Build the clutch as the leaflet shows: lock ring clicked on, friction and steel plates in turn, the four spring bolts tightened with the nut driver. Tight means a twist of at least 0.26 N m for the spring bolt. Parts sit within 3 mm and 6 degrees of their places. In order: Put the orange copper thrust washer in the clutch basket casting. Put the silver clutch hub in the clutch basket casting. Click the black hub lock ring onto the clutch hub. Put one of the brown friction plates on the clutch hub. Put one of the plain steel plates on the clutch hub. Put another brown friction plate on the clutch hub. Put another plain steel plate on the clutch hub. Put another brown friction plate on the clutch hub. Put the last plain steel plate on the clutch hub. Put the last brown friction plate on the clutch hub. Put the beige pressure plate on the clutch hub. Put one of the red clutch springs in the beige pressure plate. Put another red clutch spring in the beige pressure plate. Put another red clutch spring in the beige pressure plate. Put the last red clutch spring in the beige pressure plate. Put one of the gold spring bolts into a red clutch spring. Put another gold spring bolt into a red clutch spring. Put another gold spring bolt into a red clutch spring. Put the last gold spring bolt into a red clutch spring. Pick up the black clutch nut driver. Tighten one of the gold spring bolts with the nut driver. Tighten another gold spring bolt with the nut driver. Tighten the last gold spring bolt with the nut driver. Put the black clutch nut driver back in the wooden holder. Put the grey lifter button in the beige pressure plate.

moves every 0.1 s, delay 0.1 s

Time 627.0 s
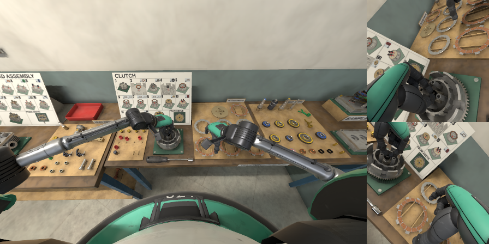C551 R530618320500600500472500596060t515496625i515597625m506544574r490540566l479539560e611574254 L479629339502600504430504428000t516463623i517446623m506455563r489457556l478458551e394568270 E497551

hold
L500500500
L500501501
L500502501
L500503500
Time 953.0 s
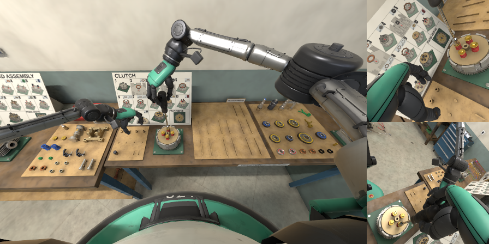C551 R479578343501600501409501458025t515528624i522567626m503569625r488563622l473565609e564532310 L439619341500600499445500417060t515491624i523416626m506416625r490459566l479461559e376545256 E497551

R498500499500553501500i498481494m501489497r500499500l500498500e533472489
R499500500500547501500t504527490i499482494
R499501500501543501500t504524492i499484495m500490497
R500501500501542500500t503521493i499486496m500492497
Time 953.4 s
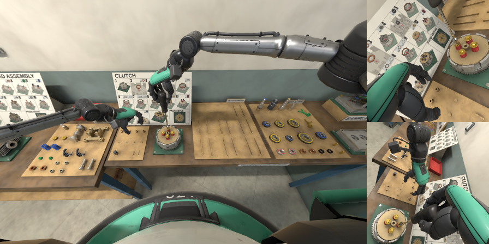C551 R478578343500600500405500530025t515528624i522567626m504569625r488562622l473563609e579523306 L439618341500600500445500417060t515491624i523416626m506416625r490459566l479461559e377545256 E497551

R500501500500541500500t503519495i498488497e494483499
R499501500500543499500t503517495m501493498e489505505
R499501501501550499500t502516496i499488497e478510509
R499501502501558499500t502515496i499489497m501494499
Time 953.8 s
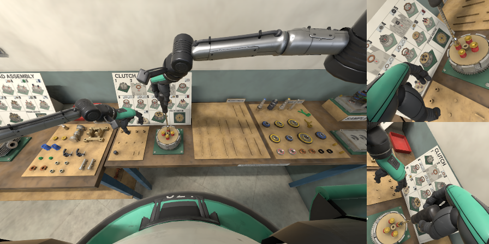C551 R478578343500600499449501586025t516528624i521567626m504569625r488562622l473563609e575518307 L439619341500600500445500417060t515491624i523416626m506416625r490459566l479461559e376545257 E497551

R499500502501561499500
R499500502501561499500e445497507
R499500501501561499500t501515496e442496503
R500499501501561498500t501514496i499490497m501495498e442500499
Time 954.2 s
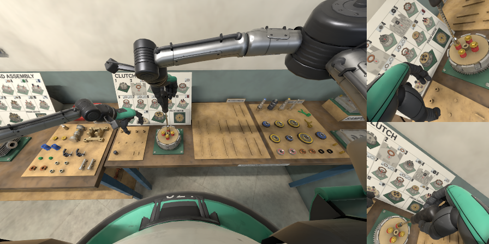C551 R478578344498600500524501597026t515527624i521567626m504569626r488562622l473563609e560517309 L439619341500600499445500417060t515491624i523416626m506416625r490459566l479461559e377545257 E497551

R500499501500561498500
R501499500500561499500t502513497
R501499499500560499500t502515496e452509490
R501499499500554499500t502518495i500488497m500494498e456492485
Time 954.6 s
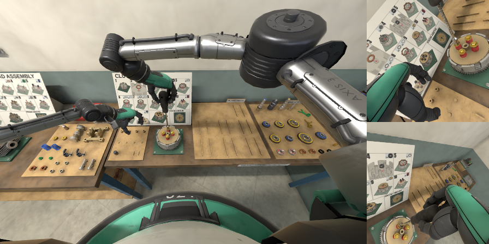C551 R478578344499600500591501542026t515527624i521567626m504569626r488562622l473563609e538521308 L439619341500600499445500417060t515491624i523416626m506416625r490459566l479461559e377545256 E497551

R500498500501533499500t502519495
Rm500493498
R501498500500502500500
Rt502517495
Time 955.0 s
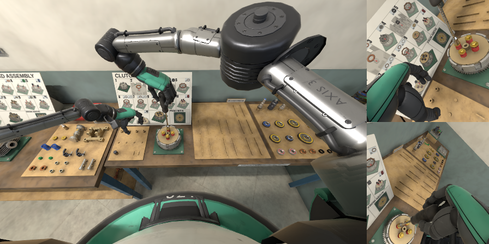C551 R478578344500600500600500503025t515528624i522567626m503569626r488562622l473563609e527520304 L439619341500600499445500417060t515491624i523416626m506416625r490459566l479461559e377545256 E497551

Rt502515496i498489497m501494498
R500499499t502513497i498490497
R500499499t502512497i499491497
Rt501506499i500495499m500497499
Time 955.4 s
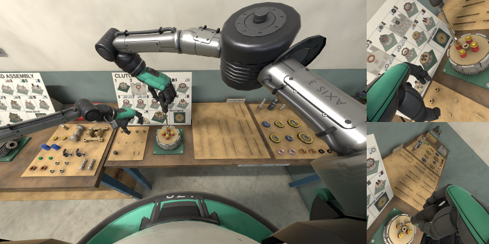C551 R478578344500600500600500503026t515527624i521567626m504569626r488562622l473563609e526520304 L439619341500600499445500417060t515491624i523416626m506416625r490459566l479461559e377545256 E497551

Rt500501500i501500500m499500500
Rt500499500i500501500m500501500r500501500l500501500
Rt500499500i500502500m500502500r500502500l500502500
Rt500498500i500502500m500503500r500503500l500503500
Rt500497500i500503500m500504500r500504500l500504500
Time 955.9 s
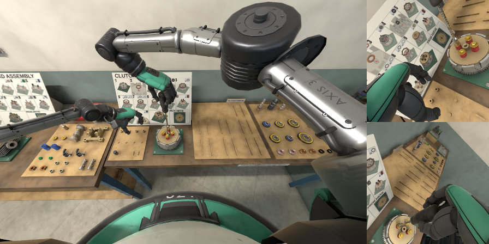C551 R478578344500600500600500503030t515525625i522569626m503571626r488563622l473564609e526520304 L439619341500600499445500417060t515491624i523416626m506416625r490459566l479461559e377545256 E497551

Rt500496500i500504500r500509500l500509500
Ri500502500m501500500
Rm501498499
Rt500501499i499499499m501497499r500501500l500501500
